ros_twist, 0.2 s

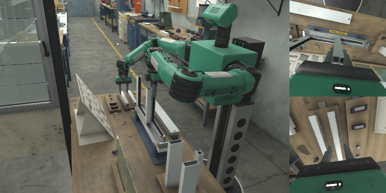R 500 -435 890, 0 0 -100, 100 1 0, 40. L 432 4 1074, 0 0 -100, 0 100 0, 30. Base. Camera 800 1012 1577, -27 -86 -44, -96 29 2

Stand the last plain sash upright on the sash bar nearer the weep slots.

right_twist: {linear: {x: 0.000, y: 0.000, z: 0.000}, angular: {x: 0.00, y: 0.00, z: 0.00}}
right_gripper: {position: 0.040}
left_twist: {linear: {x: -0.001, y: 0.001, z: -0.014}, angular: {x: 0.00, y: 0.00, z: 0.00}}
left_gripper: {position: 0.020}
cmd_vel: {linear: {x: 0.000, y: 0.000}, angular: {z: 0.00}}
